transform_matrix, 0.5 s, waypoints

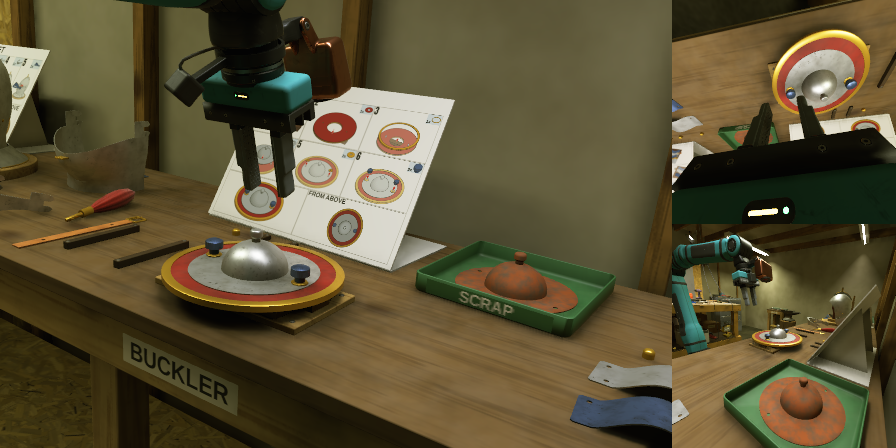R 429 177 188, 26 11 -96, -38 93 0, 35. Camera 58 -403 342, 61 74 -28, 79 -61 7
matrix: -0.888 -0.376 0.264 0.429 -0.360 0.927 0.110 0.177 -0.286 0.003 -0.958 0.188; gripper: 0.035

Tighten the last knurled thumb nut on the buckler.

matrix: -0.853 -0.444 0.273 0.426 -0.423 0.896 0.135 0.176 -0.304 0.000 -0.953 0.188
